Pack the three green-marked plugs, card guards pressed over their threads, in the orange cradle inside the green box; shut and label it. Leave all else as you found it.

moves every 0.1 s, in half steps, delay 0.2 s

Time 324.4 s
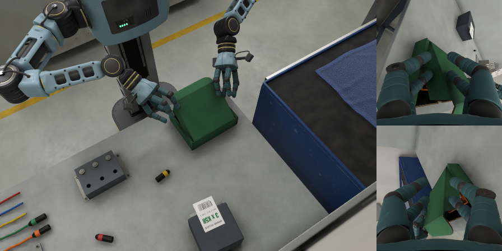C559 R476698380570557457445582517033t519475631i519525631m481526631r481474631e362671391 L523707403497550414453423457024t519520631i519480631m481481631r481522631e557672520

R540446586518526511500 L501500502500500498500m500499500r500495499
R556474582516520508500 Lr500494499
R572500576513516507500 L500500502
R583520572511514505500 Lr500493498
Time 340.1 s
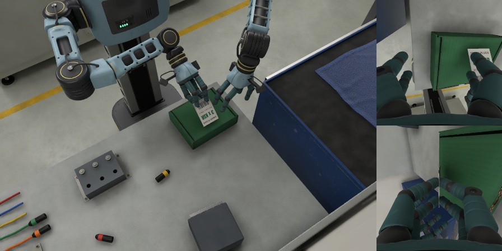C559 R501705394546559434466581548000t519494630i519505629m481505630r481494630e411669391 L528710399477596483424471443100t519558631i519442631m481442631r481558631e549658485

hold
R492506508 L486506497
R486514513502500500500 L475512494
R483524518503500503500 L467518492
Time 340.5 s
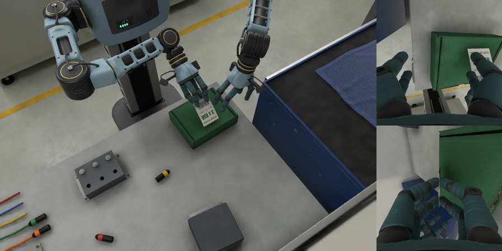C559 R501705394546559434466581548000t519494630i519505630m481505630r481494630e411669391 L528710399476596482424471443100t519558631i519442631m481442631r481558631e549658485

R483528516505500503500 L465520491
R487532517505500503500 L465520491
R490532514505500503500 L467522492
R493528511505500503500 L471522493
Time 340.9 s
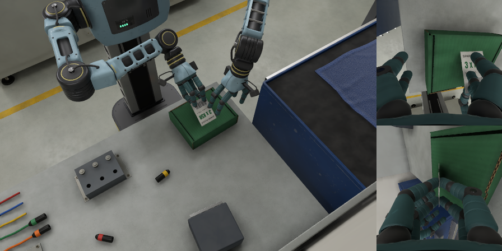C559 R499709397545561435465579550000t519494630i519505630m481505630r481494630e410671391 L523714397477596483423471443100t519558631i519442631m481442631r481558631e548659483

R495524505505500503500 L478524499
R495516503 L485526502
L490528506
R498502501 L494528507
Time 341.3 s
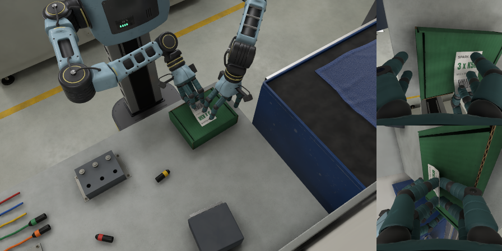C559 R498715398544564437464577552000t519494630i519505630m481505630r481494630e410673391 L518718396477596483424471443100t519558631i519442631m481442631r481558631e547660481

L494526507
L497520505
Lr500498501
hold
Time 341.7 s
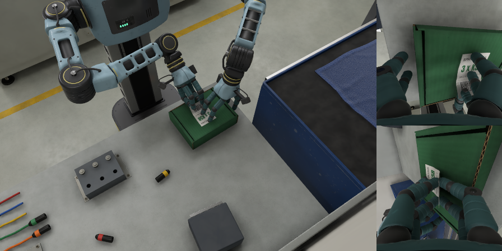C559 R498716398544564437463577553000t519495630i519505630m481505630r481494630e410674391 L518722397476595482424470443101t519559631i519442631m481442631r481560630e547662481

Lt500498501r500495502
Lt500497501r500494502
hold
R498500500 Lt500496501r500493502
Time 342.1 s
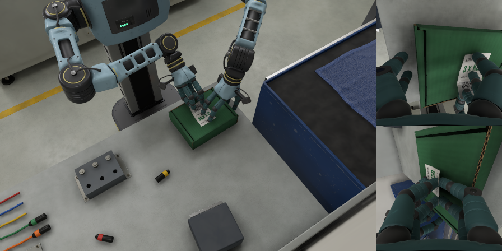C559 R498716398544564437463577553000t519495630i519505630m481505630r481494630e410674391 L518722397475595481424469443102t519560630i519442631m481442631r481562630e548663482

Lr500492502
Lt500496501
Lt500496502r500492503
Lt500495502r500491503
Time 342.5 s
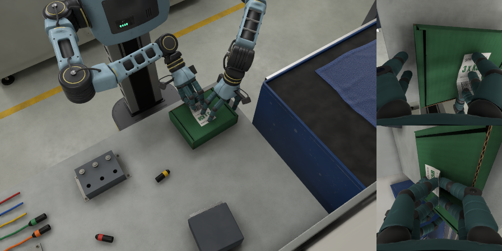C559 R498716398544564437463577553000t519495630i519505630m481505630r481494630e410674391 L518722397475595481424468443101t519560631i519442631m481442631r481561630e548663482

hold
Lr500491503
Rt500513492i500483490m500482489r500521487 Lr500491503
Rt500512492i500484490m500483489r500520487 Lr500490503
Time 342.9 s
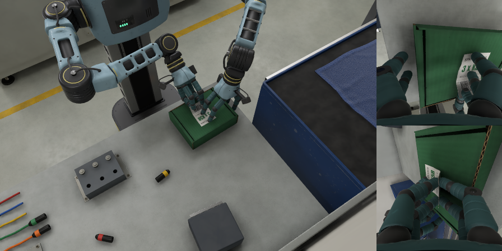C559 R498716398544564437463577553000t519495630i519505630m481505630r481494630e410674391 L518722397475595481424468443101t519559631i519442631m481442631r481560631e548663482

Rt500505497i500492496m500492495r500510494
Rt500498500i500502500m500502500r500498500
Rt500496501i500505501m500505501r500495501 Lt499495500r500490502
Rt500494500i500506500m500507500r500493500 Lr500489502
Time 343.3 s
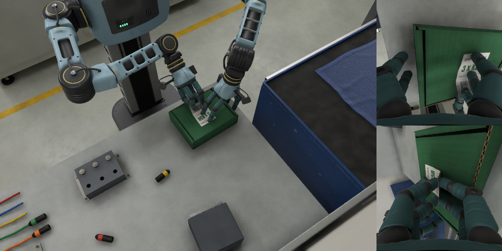C559 R498716398544564437463577553000t519494630i519506629m481505629r481494630e410674391 L518722397475595481424468443100t519559631i519442631m481442631r481560631e548663482

R498500501t500493500i500508500m500508500r500492500
Rt500494501i500506501m500507501
Rm500506501r500497501 Lt500496501
hold
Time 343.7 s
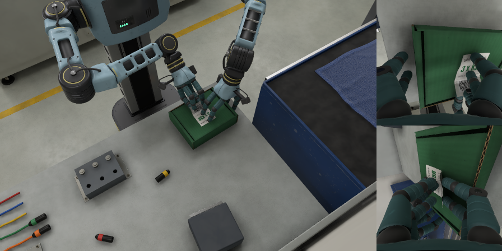C559 R498716398544564437463577553008t519488630i519512630m481512630r481487630e410674391 L517722397475595481424468443099t518558631i519442631m481442631r481558631e548663482

R500496500 Lt500496502
R500492502m500501501
R499490504
R496492507t500501500m500499500 Lt500496501
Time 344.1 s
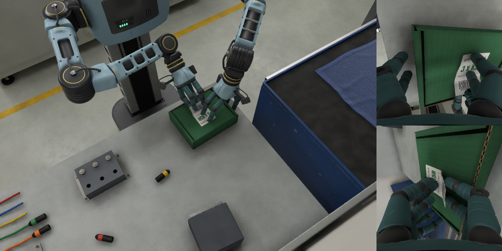C559 R498716398544564437463577553015t519484631i519515631m481517631r481484631e410674391 L517722397475595481424469443099t518558631i519442631m481442631r481558631e548663482

R494494509m500498500
R493494513m500497499
R489494518m500496499 Lr500491501
R486492521m500495498 Lt501497501
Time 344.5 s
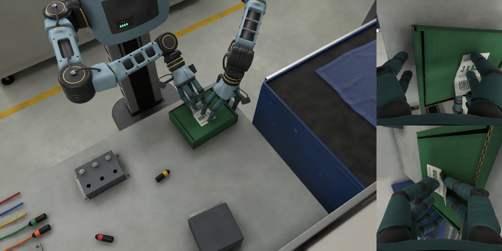C559 R498715399544564437463577553014t519485631i519515631m481519632r481484631e410674391 L517722397475595481424468443099t518558631i519442631m481442631r481558631e548663482

R483492527 Lr500492501
R480490532m500494497
R466494545505496503500m500498499 Lr500494501
R449502565514488512500m500501500 Lr500494502
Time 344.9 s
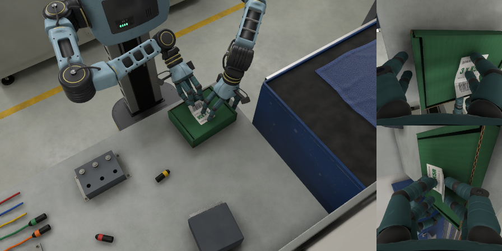C559 R496714402544564437463577552014t519485631i519515631m481516632r481484631e411674391 L517722397475595481424468444099t518558631i519442631m481442631r481556631e548663482

R446506567517486515500 Lt501497501r500495502
R462504546
R481502520507496506500
Lr500495501
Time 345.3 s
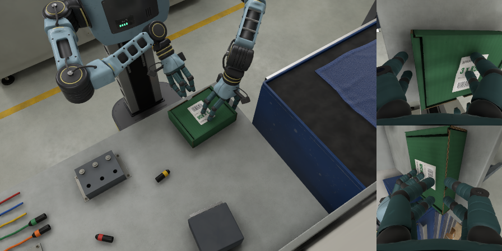C559 R489713411544569443458572554014t519485631i519515631m481514631r481484631e409674391 L517722397475595481424469444100t518558631i519442631m481442631r481556631e548663482

Lr500496501
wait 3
R500502498 Lr500497501
R501502496
hold
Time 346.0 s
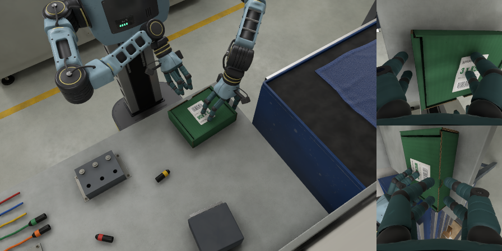C559 R487714414543572446455570556014t519485631i519515631m481515631r481484631e408674391 L517722397475595481424468444100t519558631i519442631m481442631r481557631e548663482

Lr500497501
R500500500
Lr500498501
hold
R498502501
R493510504500496500500
R489520510500494500500
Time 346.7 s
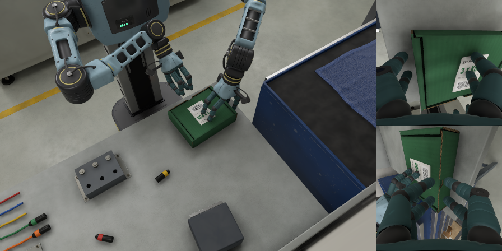C559 R487714414543572445455570556014t519485631i519515631m481515631r481484631e408675391 L517722397475595481424468444100t519558631i519442631m481442631r481557631e548663482

R492536506 Lr500498500
R496546501 L498508500
R501542496 L496508507503496495500
R502530492 L494508515503492495500
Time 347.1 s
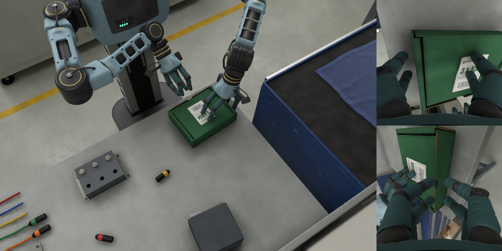C559 R486717415545572447453570555014t519485631i519515631m481515631r481484631e408676391 L517722397475595481424469444100t519558631i519442631m481442631r481557631e548663482

R501516494 L488508522t500496501r500499501
L483508529505496497500
L477508535
L476508537t499494501r500497501
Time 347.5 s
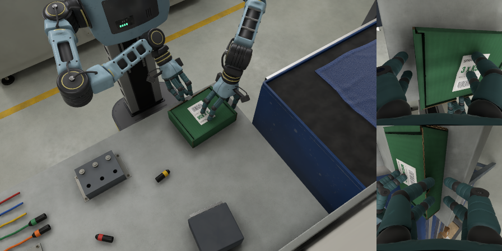C559 R487723414545572447453569555014t519485631i519515631m481515631r481484631e407679391 L517723398476595480425469441101t520559631i519442631m481442631r481558631e549663484

L476508537
L478508532t498494501r500496501
L484508523
L490508514
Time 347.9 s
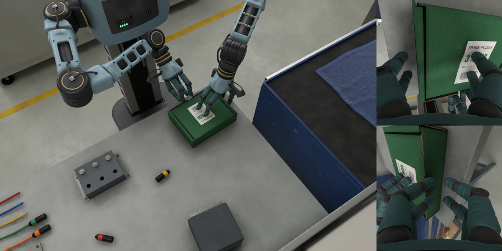C559 R487723414545572447453570555014t519485631i519515631m481515631r481484631e407679391 L514723404477595480426469440101t520559631i519442631m481442631r481559631e550662487

Lr500496501
Lt499494502
Lr500495501
hold
hold
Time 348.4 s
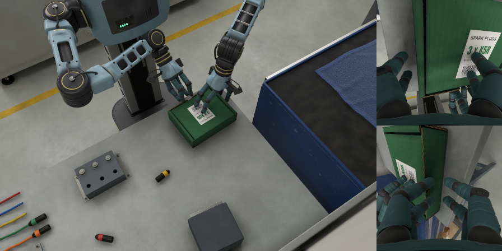C559 R487723414545572447453570555014t519485631i519515631m481515631r481484631e407679391 L512723406476595480426469440100t519558631i519442631m481442631r481558631e551662489

hold
R500498502
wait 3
R489486503t500487500i500512500m500512500r500488500 L499496506t499499502i500495500m500495500r500501501
R478470505t500477500i500523500m500523500r500478500 L499482506t499500502r500502501
R464452503r500480500e474470487 L500464506t499501502m500496500r500502501
R455442497500498500500e462466486 L502448507500500498500r500503500
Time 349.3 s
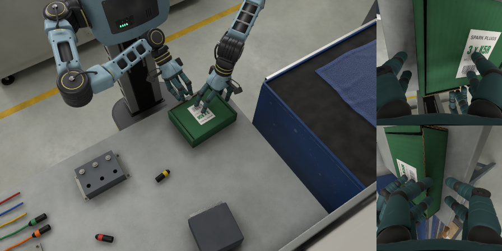C559 R486722414545572447453570555027t519478631i519521631m481521631r481479631e407678391 L512722406476595480426469440104t518559632i519439631m481440631r481559631e551662489

R450442471500496500500t500496500m500506500 L510436511498494501500t500503499
R447448439502492500500i500502500 L517430515495488505500t501503498r500502499
R444456412502490500500 L526428519492480508500
R443460397501490502500 L532426522489476510500
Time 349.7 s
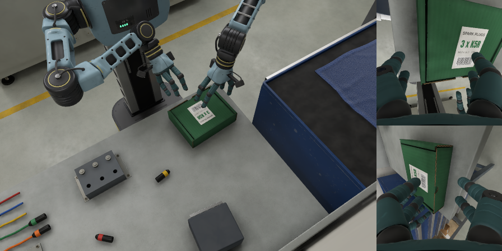C559 R479713412546572448453570554059t519463631i519538631m481537631r481463631e401673389 L513714408477595480427469439108t518561632i519437631m481437631r481562632e551659490

R442460393501490502500 L532424527489472512500
R444460393501488502500 L536422528487472511500
R442460393502488500500 L536422528487472511500e508486558
R444462395500488500500 L534426527487472511500e506486559
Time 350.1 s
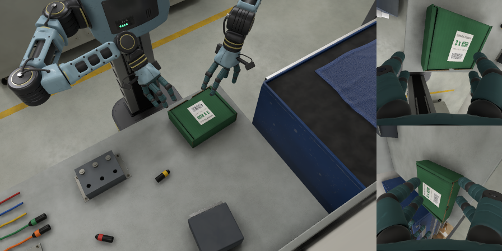C559 R470706394548573452448568552060t519462631i519538631m481538631r481463631e378670387 L519701411475592470438461432110t519563631i519437631m481437631r481563631e554657499

R450466405500490500500 L532434522489476510500
R459472424 L524446518492480508500
R475480452500496500500 L517466513495488505500
hold
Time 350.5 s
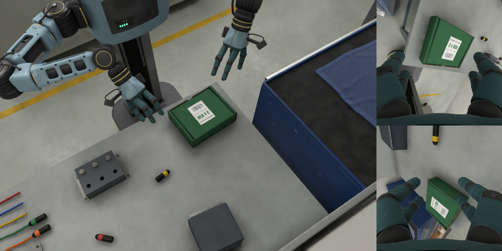C559 R461700377551574456444567549060t519462631i519538631m481538631r481463631e359668393 L525689415475588459452452426110t519563631i519437631m481437631r481563631e555655510

hold
hold
hold
hold
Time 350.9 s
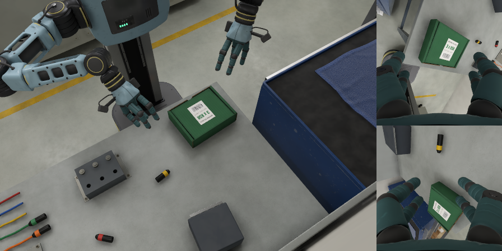C559 R459698373551574457444567548060t519462631i519538631m481538631r481463631e355667395 L526686416475587457456450425110t519563631i519437631m481437631r481563631e555655513

hold
hold
hold
hold
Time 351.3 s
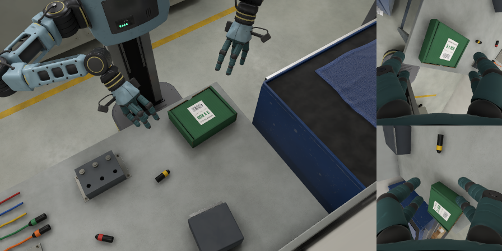C559 R459698373551574457444567548060t519462631i519538631m481538631r481463631e355667395 L526686416475587457456450425110t519563631i519437631m481437631r481563631e555655513

hold
hold
hold
hold
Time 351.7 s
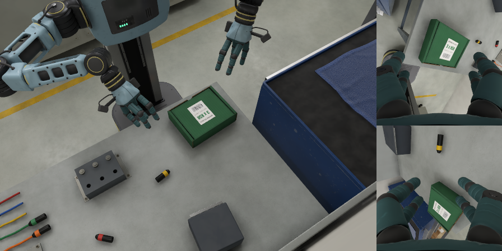C559 R459698373551574457444567548060t519462631i519538631m481538631r481463631e355667395 L526686416475587457456450425110t519563631i519437631m481437631r481563631e555655513

done
